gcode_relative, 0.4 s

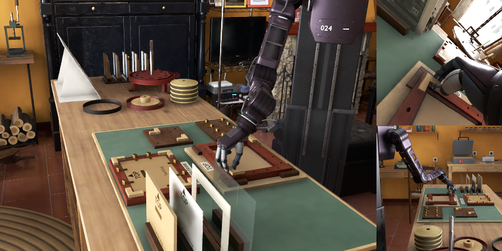R 542 -272 59, 5 1 -100, 57 -82 2, 9, tips 12 27 104, 20 49 106, 5 49 105, -8 36 47, -18 35 43. Base. Camera 1566 -136 568, -91 -23 -35, -25 97 2

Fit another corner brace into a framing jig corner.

G91 G1 X0.3 Y0.0 Z-1.8 A0.0 B0.0 C0.0 S0.3
